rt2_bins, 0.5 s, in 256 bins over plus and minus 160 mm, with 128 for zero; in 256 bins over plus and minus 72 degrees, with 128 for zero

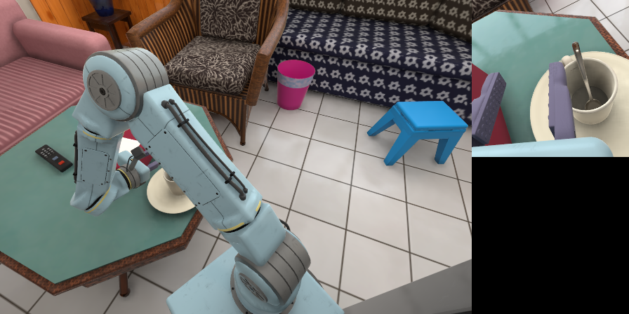R 485 46 629, 26 -93 -28, -97 -24 -10, 43. Base. Camera 0 136 1160, 51 -40 -76, -62 -78 0

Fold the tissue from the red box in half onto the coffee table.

0 154 120 122 161 128 141 78 128 128 128
